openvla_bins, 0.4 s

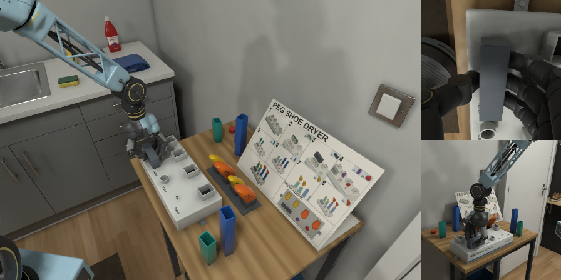R -228 49 973, 8 75 66, 86 -39 33, 24, tips 0 -23 174, 30 24 177, 0 24 178, -30 24 177. Base. Camera 753, -3 -77 -64

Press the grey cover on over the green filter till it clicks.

127 135 133 128 128 128 15 128 130 126 128 129 129 128 129 129 128 129 129 128 128 128
